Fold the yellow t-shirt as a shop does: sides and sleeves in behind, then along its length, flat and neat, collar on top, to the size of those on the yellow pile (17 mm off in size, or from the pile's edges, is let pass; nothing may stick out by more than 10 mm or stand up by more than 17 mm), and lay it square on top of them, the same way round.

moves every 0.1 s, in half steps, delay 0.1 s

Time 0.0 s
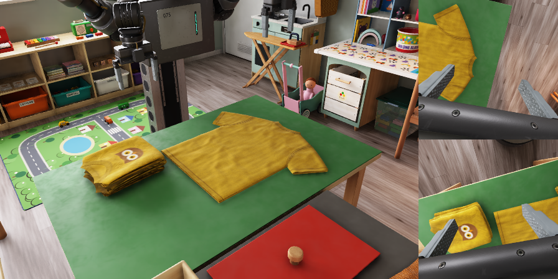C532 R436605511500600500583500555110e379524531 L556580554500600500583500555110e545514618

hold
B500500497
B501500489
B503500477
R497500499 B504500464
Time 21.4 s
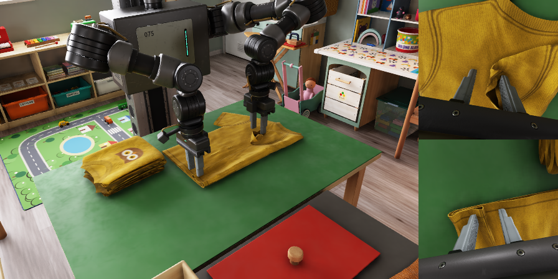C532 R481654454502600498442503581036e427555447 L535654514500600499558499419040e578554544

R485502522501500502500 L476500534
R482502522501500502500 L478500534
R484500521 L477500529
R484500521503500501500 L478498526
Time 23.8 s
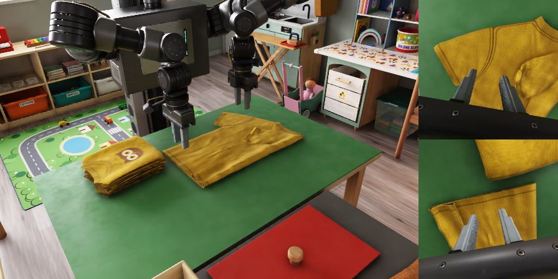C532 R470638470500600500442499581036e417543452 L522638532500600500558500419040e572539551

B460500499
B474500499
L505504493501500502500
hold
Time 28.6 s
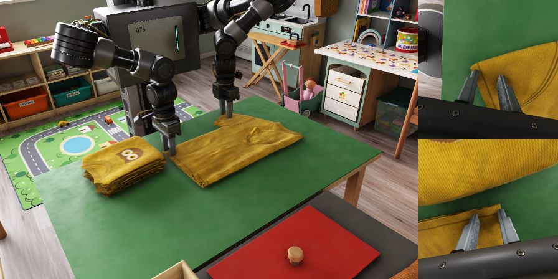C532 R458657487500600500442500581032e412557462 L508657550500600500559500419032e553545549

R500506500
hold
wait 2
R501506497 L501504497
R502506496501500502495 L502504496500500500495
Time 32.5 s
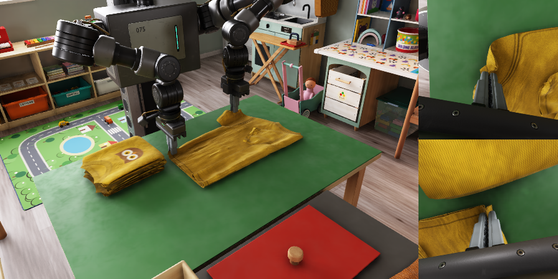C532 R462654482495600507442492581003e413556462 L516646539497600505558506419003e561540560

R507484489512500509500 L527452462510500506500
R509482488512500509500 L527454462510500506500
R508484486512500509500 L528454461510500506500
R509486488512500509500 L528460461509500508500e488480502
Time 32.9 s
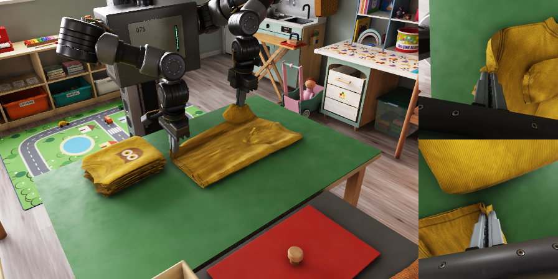C532 R463650479489598515443482580003e415555463 L522637531492599512558515420003e561535564

R507490489513500511500 L528468461509500508500
R507492489513500511500 L528478461508500507500
R509496488512500509500 L530492460510500506500
R509500488512500509500 L528506461510500506500e487524466
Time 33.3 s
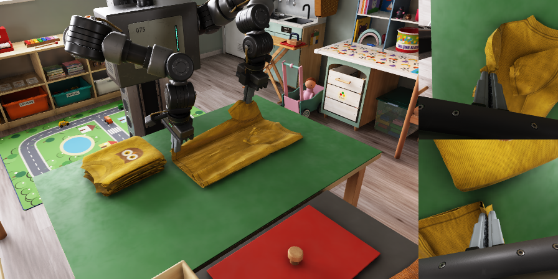C532 R465648477483596523444471578003e420555465 L527631523487597518557522421003e559533563

R507506489514500508500 L528520461510500506500e492540461
R507508489514500508500 L528530461510500506500e490546458
R507510489512500509500 L528538461510500506500e485554453
R509510488513500511500 L527540459509500508500e478554450
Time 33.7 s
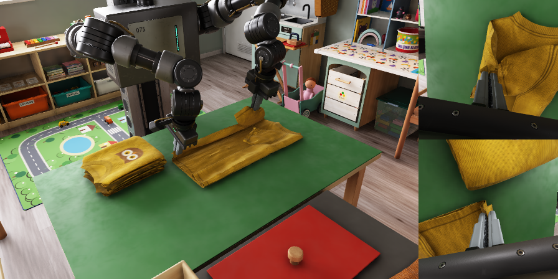C532 R467649475477592532446461575003e426557468 L533635515483595525556531423003e557539556

R507514489513500511500 L527542462509500508500e471552450
R507512489512500509500 L528540464508500507500
R507512492511500507500 L525540467509500504500
R507510492508500507500 L522538469507500505500
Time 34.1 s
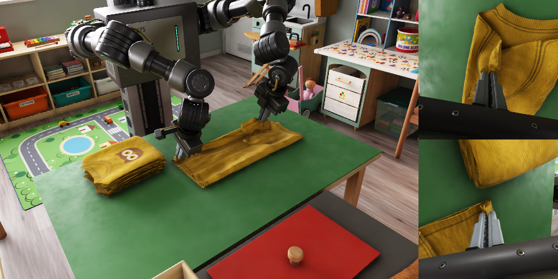C532 R468652472472587540449451571003e437561473 L538643508477592532554539425003e551549546

R507508492505498504500e535510526 L518534471
R507506492504498502500e524502518 L517530474
R505506493e516504512 L516524479502500499500
R503506494 L513522483
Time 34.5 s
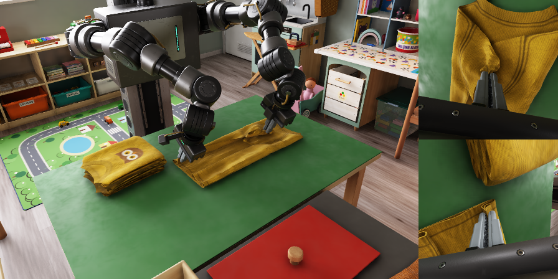C532 R470653471469585543450447569003e444564478 L542649502476591534553542427003e544558538

R502506496 L512518484
R501504497 L509514488e485530486
L506508494
R500502500
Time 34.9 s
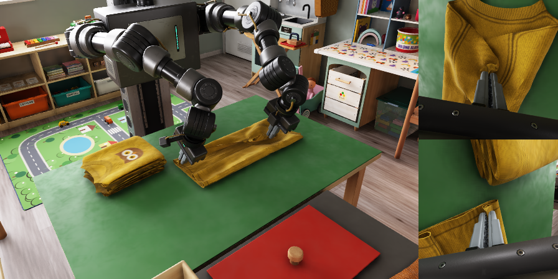C532 R470654470469585543450447569003e446565480 L544653499476591535553542427003e539563534

L500500500
R500500500
hold
R500498500500500500510 L498500501500500500511
R498498504 L496496505
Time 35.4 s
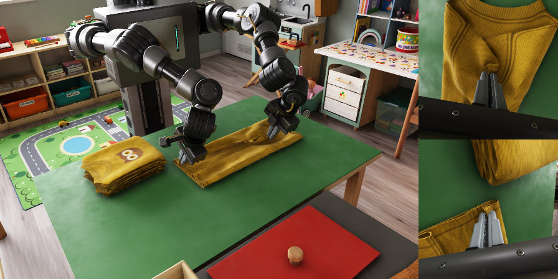C532 R470654470469585543450447569003e446566480 L544653499476591535553542427003e538565533

R495494507500500500515 L493494508500500500521
R493492508 L493492511
R493492508500500500508 L493494511500500500511
R495494507 L493494508
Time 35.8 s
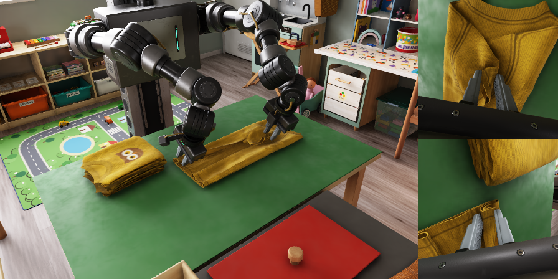C532 R469653471469585543450447569029e444564478 L543652501476591535553542427031e541563535

R495494507500500500506 L493494508500500500508
R494496506 L493494508
R496496505 L495496507
R498498504
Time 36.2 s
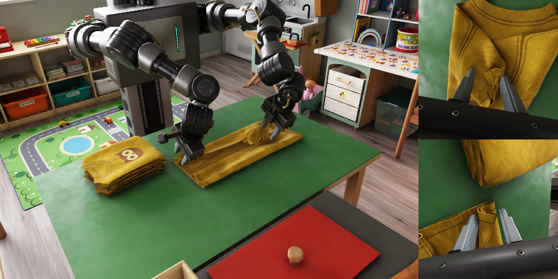C532 R468652472469585543450447569036e442563477 L542651502476591535553542427042e543561536

hold
hold
hold
L498498501
hold
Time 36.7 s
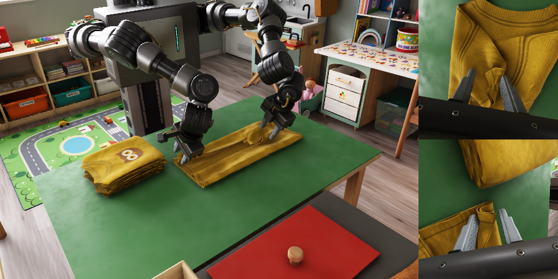C532 R468652472469585543450447569036e442562477 L542651503476591535553542427042e543561537

hold
hold
R500500500493500495500 L501502502492500493500
R501498497485500490500 L502504499481500488500
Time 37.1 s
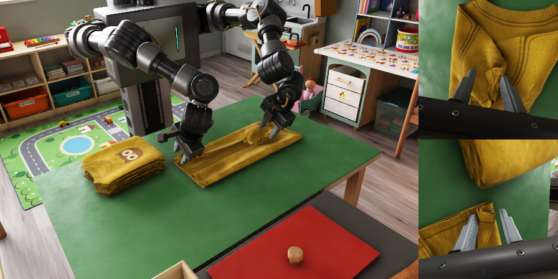C532 R468652472469585543450447569036e442562477 L542651503476591535553542427042e543561537

R502496496480502486500 L503500498475500484500
R504496495479500484500 L502498496477500483500
R505498493480500486500 L502500496479500484500
R507500492480500486500 L501502495480500486500
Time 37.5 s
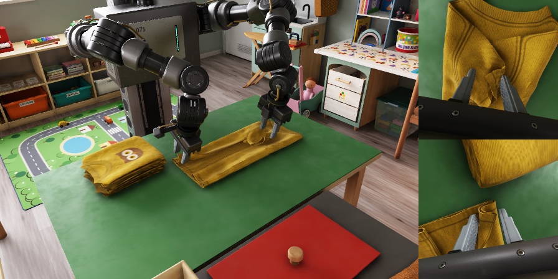C532 R469652472477592531446462575036e432559471 L542651502486597520557524421042e553557545

R507500492482500485500 L501502495481500488500
R508500491482500485500 L504502495485500490500
R507500492483500487500 L504502495488500491500
R508502491481500488500 L503502494489500493500
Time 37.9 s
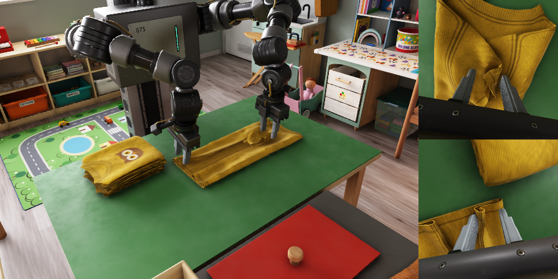C532 R470652470486597519443477579036e425556467 L543651501495599509558511419042e558555550

R508504486481500488500 L507502489489500493500
R512506484480500486500 L513502486490500494500
R512506481483500487500 L516502479493500495500
R514506480487500489500 L517504477
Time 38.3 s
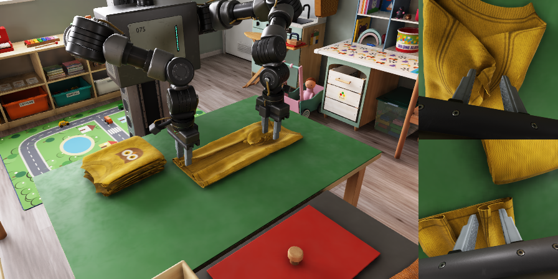C532 R472653467495600506442492581036e421555465 L545652499499600502559502419042e560555551

R514506480492500493500 L517502474499500498500
R512504481 L519500473
R511502482497500499500 L519500473
R512500484 L519500473
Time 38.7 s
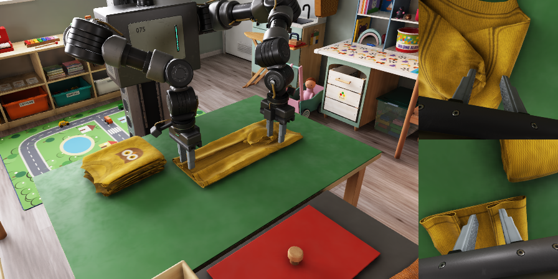C532 R475654463499600501441499581036e420556465 L548652494500600501559501419042e558556549

R513502483 L520500475
R513500483 L517500474
R510500485499500498500 L517500477
R508498486 L514498480
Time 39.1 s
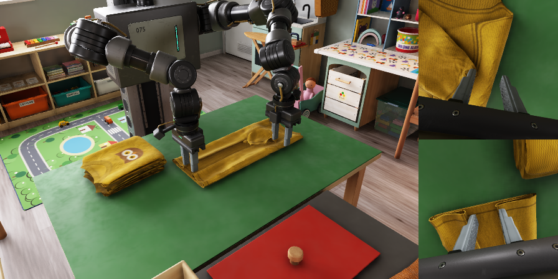C532 R477654460499600501442499581036e422557466 L552652489500600501559501419042e555558546

R509494488 L512494484
R509486488 L510488485e494508494
R508474491 L511478487e493498495
R508464491 L509472488e491490496
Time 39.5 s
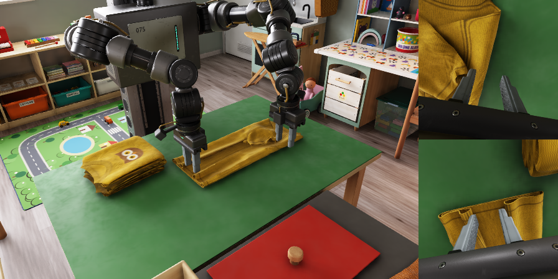C532 R479652457500600500442500581036e423557466 L554651485500600501559500419042e552559544

R507458492 L506466490
R505456493 L505462493
R503456494 L506460494
R504456495 L504460495
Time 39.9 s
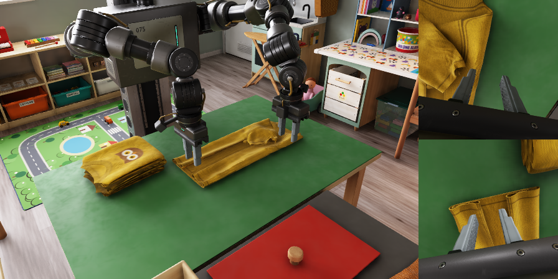C532 R480644456500600500442500581036e424552468 L556644483500600501559500419042e550557543

R502458496e502468512 L502458496
R502458496 L502456496
R501470497 L501470497
hold
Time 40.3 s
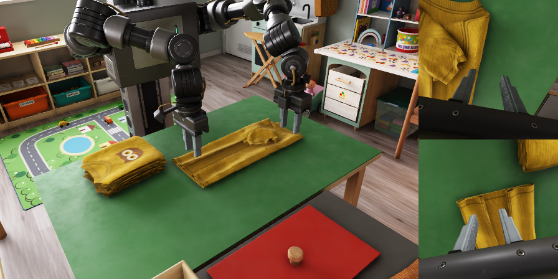C532 R481636455500600500441500581036e424546470 L556636483500600501559500419042e548552543

L500500500
R500502500
hold
B500500503
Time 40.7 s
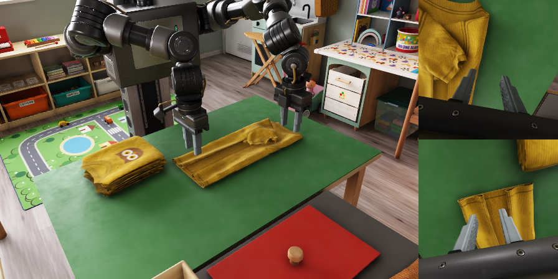C532 R481635455500600500441500581036e424545470 L556635482500600501559500419042e548551543

B501500512
B502500526
R504500502 B503500541
L505502504 B504500554
